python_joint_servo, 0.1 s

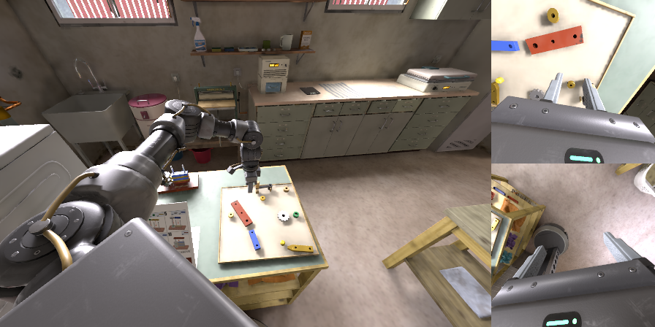R joints -26 134 18 109 -61 31 135, 449 -468 1202, 0 0 -100, 0 -100 0, 110. L joints 88 37 -110 83 -69 1 88, 561 336 933, 0 0 -100, 75 67 0, 39. Torso joints 841. Base. Head 35 41. Camera 119 48 1545, 61 43 -66, 57 -82 0
right.servo_j([-0.461, 2.347, 0.319, 1.904, -1.063, 0.548, 2.359])
right.gripper.move(0.110)
left.servo_j([1.533, 0.654, -1.923, 1.447, -1.199, 0.016, 1.530])
left.gripper.move(0.039)
torso.move(0.841)
base.move(0.000, 0.000, 0.000)
head.move(0.611, 0.724)

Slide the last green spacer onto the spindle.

right.servo_j([-0.460, 2.348, 0.318, 1.903, -1.064, 0.549, 2.358])
left.servo_j([1.499, 0.522, -1.901, 1.366, -1.204, 0.012, 1.568])
